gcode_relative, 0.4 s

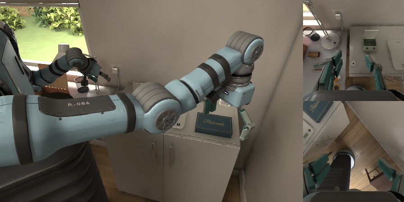R 553 -212 326, 0 0 -100, 0 -100 0, 120. L 350 404 246, 45 45 -77, 71 -71 0, 62. Camera 182 -484 722, 36 72 -59, 88 -47 -4

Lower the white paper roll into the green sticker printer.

T1 G91 G1 X-0.4 Y-0.6 Z-10.7
T2 G91 G1 X0.2 Y0.1 Z-10.2
